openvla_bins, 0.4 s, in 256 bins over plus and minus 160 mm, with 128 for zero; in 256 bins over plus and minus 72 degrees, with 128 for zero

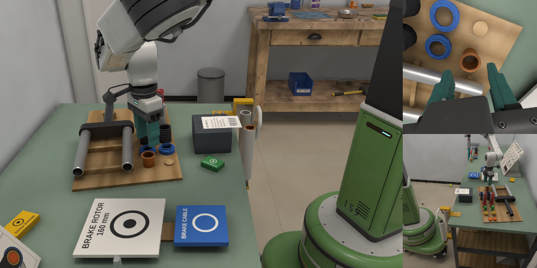R -143 8 916, 0 87 49, 64 38 -67, 49. Base. Camera 558, 0 -87 -49

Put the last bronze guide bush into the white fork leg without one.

126 139 133 128 128 128 132 128 128 128
